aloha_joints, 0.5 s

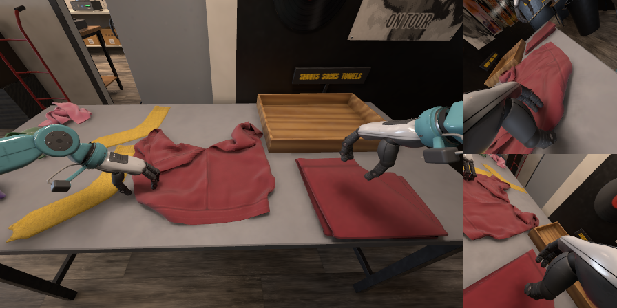R joints 108 78 -84 128 79 -67 33, 473 -288 980, 0 0 -100, 94 33 0, 46, tips 15 16 125, 21 77 126, 4 77 125. L joints 96 65 -97 100 110 -49 -44, 509 265 844, 0 1 -100, -38 93 1, 53, tips 15 -13 124, 21 -81 125, 4 -81 125. Torso joints 219. Base. Head 0 43. Camera 189 0 1277, 73 0 -68, 0 -100 0
[1.681, 1.137, -1.692, 1.750, 1.922, -0.857, -0.761, 0.55, 0.015, -0.013, 0.124, 0.021, -0.081, 0.125, 0.004, -0.081, 0.125, 1.883, 1.366, -1.461, 2.232, 1.377, -1.174, 0.583, 0.48, 0.015, 0.016, 0.125, 0.021, 0.077, 0.126, 0.004, 0.077, 0.125, 0.219, 0.000, 0.000, 0.000, 0.000, 0.749]

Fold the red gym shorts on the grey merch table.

[1.649, 1.127, -1.694, 1.734, 1.919, -0.832, -0.780, 0.56, 0.015, -0.013, 0.124, 0.021, -0.081, 0.125, 0.004, -0.081, 0.125, 1.883, 1.363, -1.461, 2.230, 1.377, -1.174, 0.583, 0.48, 0.015, 0.016, 0.125, 0.021, 0.077, 0.126, 0.004, 0.078, 0.125, 0.219, 0.000, 0.000, 0.000, 0.000, 0.749]
